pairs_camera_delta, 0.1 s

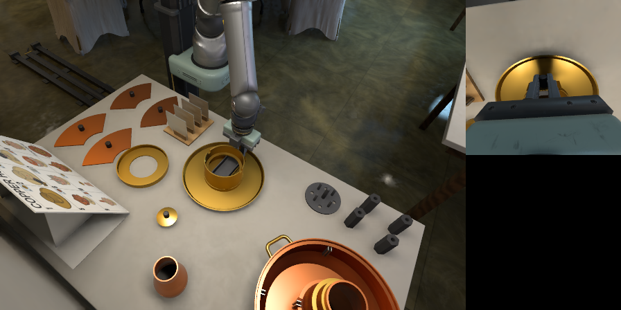R 21 -7 922, -6 60 79, 81 49 -31, 15. Base. Camera 1456, 6 -61 -79

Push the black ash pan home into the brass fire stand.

position x=-6 y=+6 z=-4 rotation rx=-0.1 ry=+0.0 rz=+0.0 grip=-15
